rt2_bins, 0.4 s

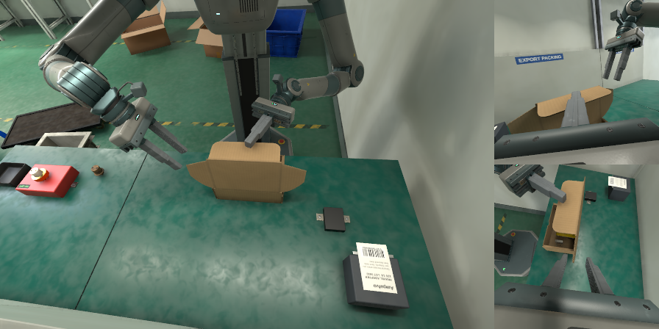R 631 -160 1042, 6 46 -88, 100 -9 1, 46. L 578 35 1032, 86 -51 1, -51 -86 0, 0. Base. Camera 1003 78 1521, -58 -8 -81, -2 100 -8

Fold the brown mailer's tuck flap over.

0 128 128 128 128 128 128 163 128 127 135 133 136 128 255 128 128 128
